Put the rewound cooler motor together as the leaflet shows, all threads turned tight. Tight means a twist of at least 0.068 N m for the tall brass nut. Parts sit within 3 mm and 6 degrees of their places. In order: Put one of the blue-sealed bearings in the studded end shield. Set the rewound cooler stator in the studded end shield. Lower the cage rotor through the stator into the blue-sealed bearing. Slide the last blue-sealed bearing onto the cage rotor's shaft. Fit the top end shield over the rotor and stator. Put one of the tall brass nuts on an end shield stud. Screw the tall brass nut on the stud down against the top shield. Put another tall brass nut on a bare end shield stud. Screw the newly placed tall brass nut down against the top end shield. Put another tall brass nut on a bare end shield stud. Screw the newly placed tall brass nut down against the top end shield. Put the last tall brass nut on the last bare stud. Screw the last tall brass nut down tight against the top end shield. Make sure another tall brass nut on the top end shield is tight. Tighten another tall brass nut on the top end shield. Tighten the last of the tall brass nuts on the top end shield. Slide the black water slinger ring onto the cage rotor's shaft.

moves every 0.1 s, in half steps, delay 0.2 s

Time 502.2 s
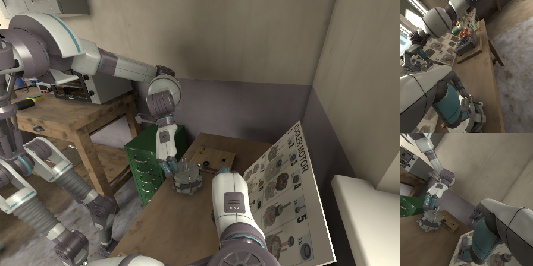C531 R510592325507582556510443582019t524531633i525586635m508554593e399575262 L470613377518598504488498599000t524454633i527430635m509445583e444560514

L502504502500584502500
L502504500500584502500t501495498i502507497m500500499
L502504500500562502500t500498499i500503499
L502504502500530502500t500501500i499500500m500500501e517498477
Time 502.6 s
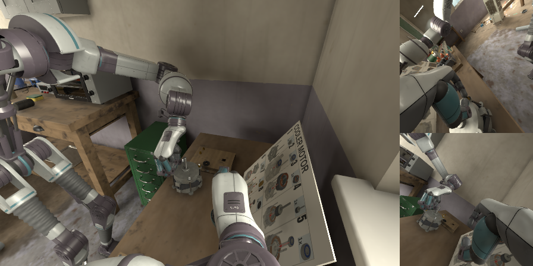C531 R510592325507582556510443582019t524531633i525586635m508554593e399575262 L470613376517598492549499587000t524454633i527430635m509445579e449556510

L503504504500498502500i500499500
L505502503502476500500i500499500
L503502504502454500500t500502500i500499500
L502502502500434500500t500503500i500498500
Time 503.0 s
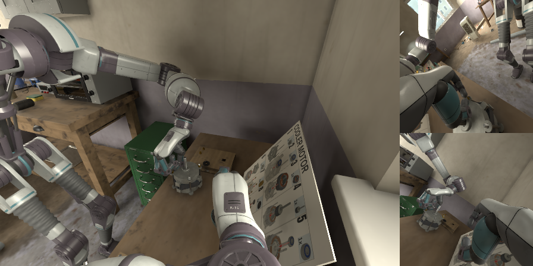C531 R510592325507582556510443582019t524531633i525586635m508554593e399575262 L470613375513598487570500572000t524454633i527429635m509445580e453556505

L500502502498424500500t500503500i499497500
L501500504498422498500
L500498502498422498500
L498500500500422498500t500501500m500501505
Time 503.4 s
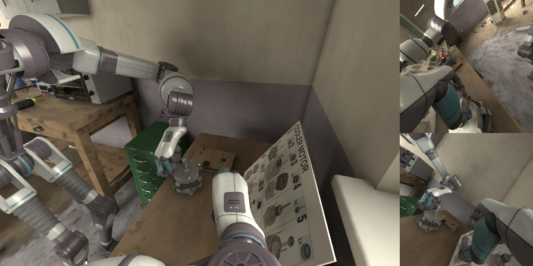C531 R510592325507582556510443582019t524531633i525586635m508554593e399576262 L471613376516599494542499591000t524456633i527427635m509445580e448555511

L498500500500420498500m500500507e483534496
L498498500500416498500t500501501m500500507
L500498500500412498500m500500507
L498500500500404498500t500497500i500503500m500501506
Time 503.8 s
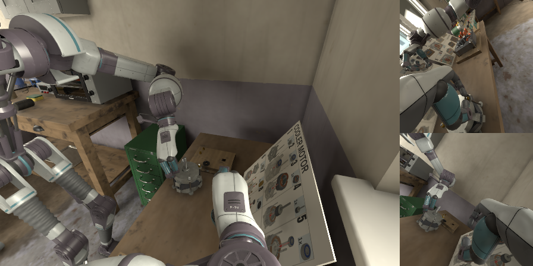C531 R510592325507582556510443582019t524531633i525586635m508554593e399575262 L470614377516599505482498598003t524458632i526425635m509445585e444560514

L498498500499392496500t500495500i501505500e508588414
L498498498501400496500i501505500
L497498496501438496500t500496500i501505500
L500498498502476498500t501500499i500501499
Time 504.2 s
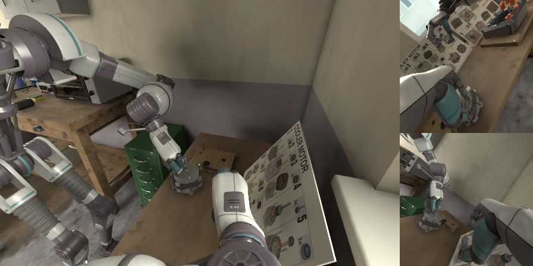C531 R510592325507582556510443582019t524531633i525586635m508554593e399575262 L470614378511599512432499573001t524457633i527426635m509446592e443574504

Lt501498498i500502498m500500498
L500502502502506500500m500500496
L500500500502520500500t500496499i500503499
L502500500502542500500m500500496e498460545
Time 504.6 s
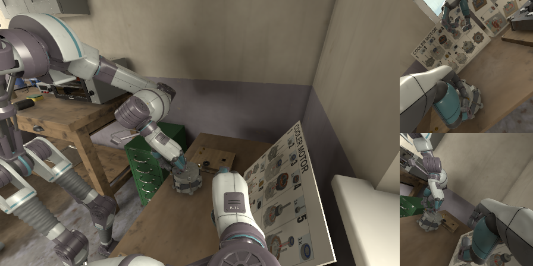C531 R510592325507582556510443582019t524531633i525586635m508554593e399576262 L469613378507599515410500543000t524455633i527430635m509446592e444581495

L502502500500576500500t501496499
L502502500500600500500m500500497
L502502502498600500500t502495498i501504499m500499497
L504502501496590503500
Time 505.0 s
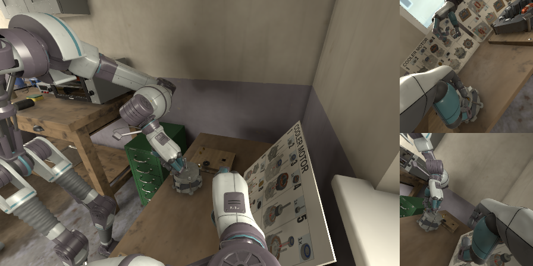C531 R510592325507582556510443582019t524531633i525586635m508554593e399575262 L470613378512598515426499567000t524455633i527430635m509446587e444574503

L504504499496584503500t501494497i501506497m500499497
L504504499498580502500
L504504499498578502500t500493496i501507497m500500497
L504504499500576502500
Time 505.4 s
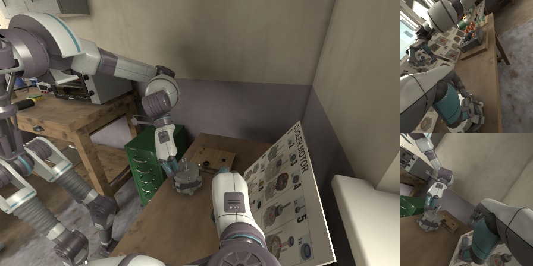C531 R510592325507582556510443582019t524531633i525586635m508554593e399575262 L470613377518598504483499599000t525455633i527430635m509445584e444560514

L504504499500578502500m500500497
L504504499500580502500
L504504499500580502500t500494497i501507497e538498454
L504504499500560502500t500497499i501503499m500500501
